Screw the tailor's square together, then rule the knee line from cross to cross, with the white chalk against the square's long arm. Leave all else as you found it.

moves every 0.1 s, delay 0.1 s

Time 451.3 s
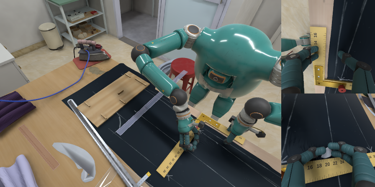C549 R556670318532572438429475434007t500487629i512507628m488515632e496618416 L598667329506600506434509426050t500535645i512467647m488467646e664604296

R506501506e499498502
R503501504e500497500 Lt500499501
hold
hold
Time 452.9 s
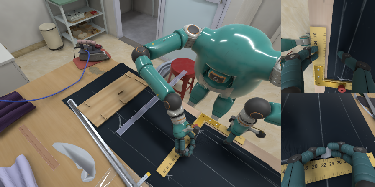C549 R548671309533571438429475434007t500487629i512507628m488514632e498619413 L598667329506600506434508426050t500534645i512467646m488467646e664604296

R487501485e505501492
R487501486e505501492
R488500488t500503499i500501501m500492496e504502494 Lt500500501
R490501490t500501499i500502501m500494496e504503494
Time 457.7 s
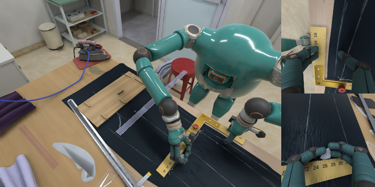C549 R543671304531570436430472435006t500487628i512508629m488513631e500619410 L598667329506600506434508426050t500534646i512467647m488467646e663604296

R500498500 Lt500500499
R502496499500500501500
R505493499501500502500t500502500 Li500500499
R508491501502500502500
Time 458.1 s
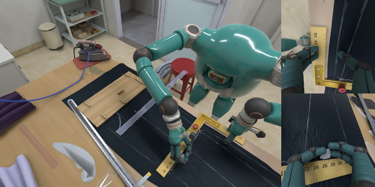C549 R544669303530571437430472434004t500489628i512508629m488511631e500617410 L598667329506600506434509426050t500534645i512467647m488467646e663604296

R510490502502500502500t500501500 Lt500500501
R513492506503500503500t500500502i500502502m500501501
R515494510503500503500t500500501 Li500500501
R515495513502500502500i500502501
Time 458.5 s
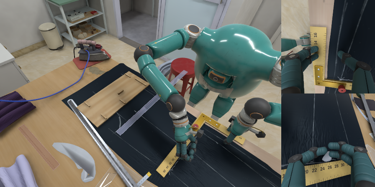C549 R550666306528575439431471433003t500489629i512509630m488509630e501613408 L598667329506600506434508426049t500534645i512467646m488467646e664604296

R515496515501500502500
R513496514501500502500e499491502
R511497510502500501500e500490501
R507499506
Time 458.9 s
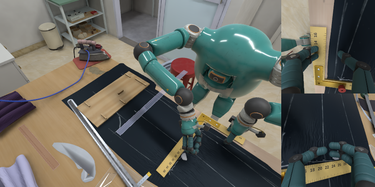C549 R555664312526576441432471433004t500489629i512510631m488510631e500609409 L598667329506600506434508426050t500534646i512467647m488467646e664604296

hold
hold
Lt500501500
hold
R496500496501500501500
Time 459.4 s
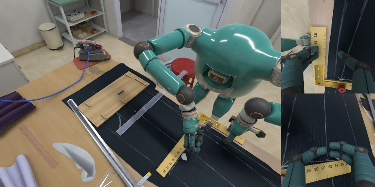C549 R556664312526577441432471433004t500489629i512510631m488510631e501609409 L598667329506600506434508426050t500534646i512467647m488467646e664604296

R489500489502500503500 Li500499500
R481500482504500505500
R475501476506501507500
R471501472507501509500
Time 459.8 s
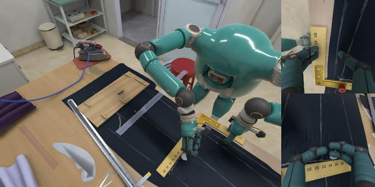C549 R550665307521581445433471432004t500489629i512510631m488510631e504608404 L598667329506600506434508426050t500534646i512467647m488467646e663604296

R469501470507501509500
R471503472506501508500 Lt500501500
R476506476504501505500e522501478
R480509480502501503500
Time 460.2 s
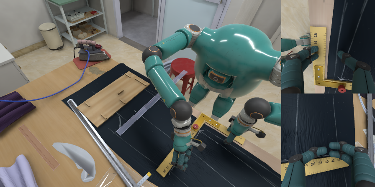C549 R537666295511588453436470429004t500489629i512510631m488510631e514609394 L598667329506600506434508426050t500534645i512467647m488467646e663604296

R484513484501501502500
R489514489
R494511493
R497507496
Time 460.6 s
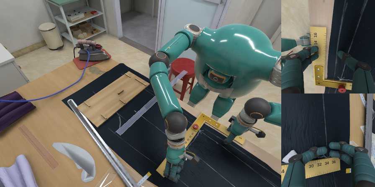C549 R531671289508589454436470429004t500489629i512510631m488510631e519613389 L598667329506600506434509426050t500534645i512467647m488467646e663604296

R499506499
R499504498
R498502496
R497502494
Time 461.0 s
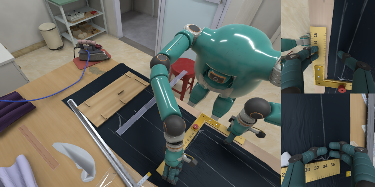C549 R530673288508588454436469429004t500489629i512510631m488510631e520614388 L598667329506600506434508426050t500534645i512467646m488467646e663604296

R497502493t500499501
R496502492
R497502491
R497502492
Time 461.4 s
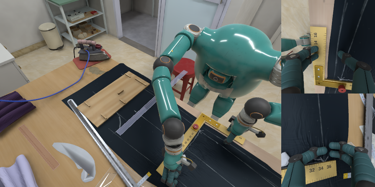C549 R529673285508589454436470429004t500489629i512510631m488510631e525615385 L598667329506600506434508426050t500534645i512467646m488467646e663604296

R498503494
R498503496
hold
hold
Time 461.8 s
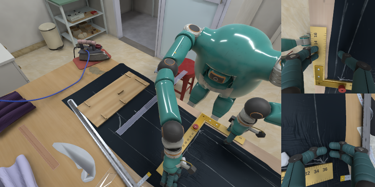C549 R528673283508589454436470429004t500489629i512510631m488510631e528616384 L598667329506600506434508426050t500534645i512467646m488467646e663604296

hold
R499503497
R500502496
R501500496
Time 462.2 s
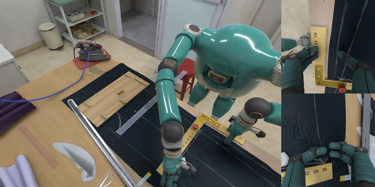C549 R528673282508589454436470429004t500489629i512510631m488510631e529616383 L598667329506600506434508426050t500534645i512467646m488467646e663604296

R501497497
R502490500
R504482503
R504481505
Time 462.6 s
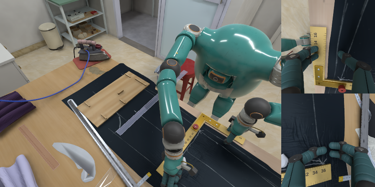C549 R529670282508589454436469429005t500488630i512510631m488510631e528613383 L598667329506600506434509426050t500534645i512467646m488467646e663604296

R504485505
R502493503
hold
R500500500 Lt500500501
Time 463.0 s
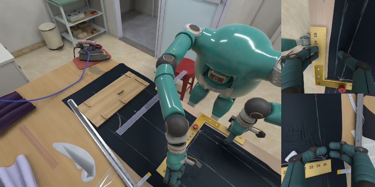C549 R530665283508588454436469430005t500488630i512510631m488510631e526611385 L598667329506600506434508426050t500534646i512467647m488467646e664604296

hold
R501500500t500496500i500504500m500504500
R503500503503502500500t500488500i500512500m500513500
R505499507506505500500t500488500i500512500
R510499513511509500500
R514500519515512499500 Lt500501500i500501500
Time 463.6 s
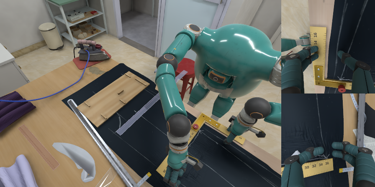C549 R532664286506591459432474431026t500478630i512520631m488521631e528609384 L598667329505600506434508426050t500534646i512466647m488467646e664604296

R516500521517513499500
R515500521518513500500
R516500521518514500500
R515500520517513499500 Lt500501499
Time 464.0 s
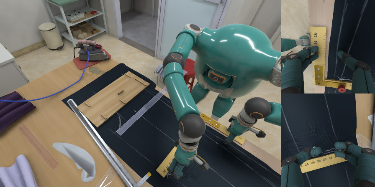C549 R538664295500599483419490442030t500476630i512523631m488523631e537607379 L598667329506600506434508426050t500534646i512467647m488467646e664604296

R511501515514510499500
R507501510509506500500
R504500505504503500500
R500500502 Lt500499500
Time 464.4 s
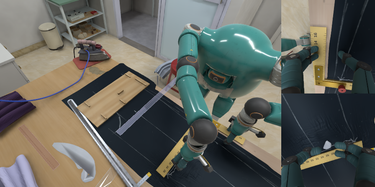C549 R542664301500600500412500452030t500476630i512523631m488523631e547607376 L598667329506600506434509426051t500535645i512467646m488467646e663604296

hold
hold
R500502500500499500500
R500505499500498500500
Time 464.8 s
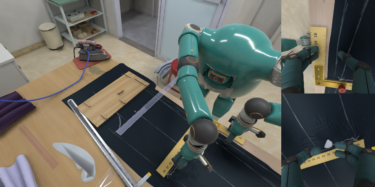C549 R542664302500600500412500452030t500476630i512523631m488523631e547608376 L598667329506600506434509426050t500534645i512467646m488467646e663604296

R499508499500497500500
R499510499500496500500 Li500499500
R499511499500496500500
R500511499500497500500
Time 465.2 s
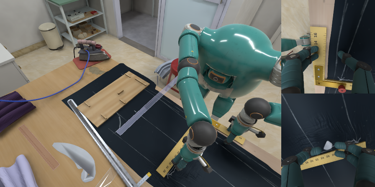C549 R542668301500600500414500448030t500476630i512523631m488523631e549610376 L598667329506600506434509426050t500534645i512467646m488467646e663604296

R499510499500497501500
R499509499
R500508500500499500500
R500507500
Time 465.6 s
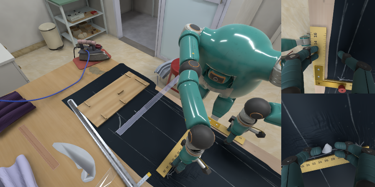C549 R542672301499600500416500445030t500476630i512523631m488523631e550612375 L598667329506600506434509426050t500534645i512467646m488467646e663604296

R499504500 Li500500501
R500503500
Lm500501501
R500501500
